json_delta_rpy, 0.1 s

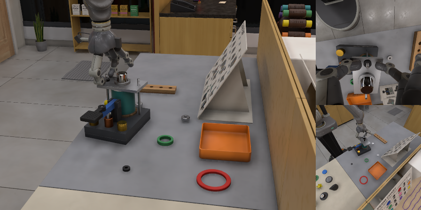R 476 296 154, 1 5 -100, 26 96 5, 34, tips 0 -29 158, 30 125 157, 0 28 160, -30 125 157. Base. Camera 812 -893 625, -12 90 -42, 99 13 -2

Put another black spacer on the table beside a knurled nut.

{"arm": {"grip": 0.21, "thumb": {"thumb_x": 0.0, "thumb_y": 2.0, "thumb_z": -0.1}, "middle": {"middle_x": 0.0, "middle_y": -2.0, "middle_z": 0.0}}}
